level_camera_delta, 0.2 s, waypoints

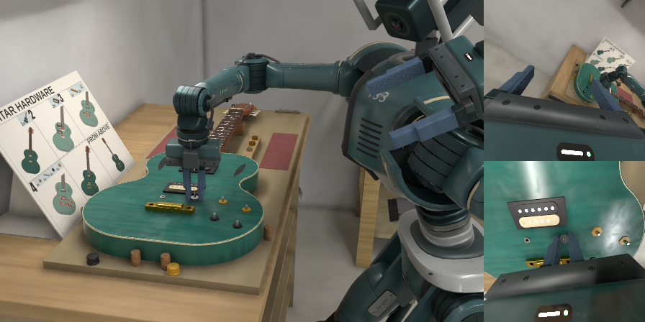R -100 527 1053, 0 100 0, 100 0 -6, 17. L 183 205 644, -88 46 8, -4 -24 97, 110. Base. Camera 616, 0 39 92, 100 -1 0

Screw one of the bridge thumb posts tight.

R500500500500506500492 L500500500 B500500500
